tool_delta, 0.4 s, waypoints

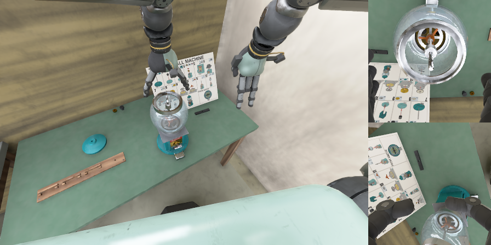R 196 317 431, -3 94 35, 15 35 -93, 35, tips 0 -28 129, 23 99 132, 0 26 131, -23 103 129. L -67 335 414, 0 100 2, -92 0 -38, 126, tips 0 78 143, 23 -77 145, 0 -77 145, -23 -76 145. Base. Camera 726, 0 80 60, 100 0 0

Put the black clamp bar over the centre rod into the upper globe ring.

R500500500500500500501t500500500i500504496m500500500r500500500 L500500484500500500500t500501500i500500500m500500500r500500500 B500500500
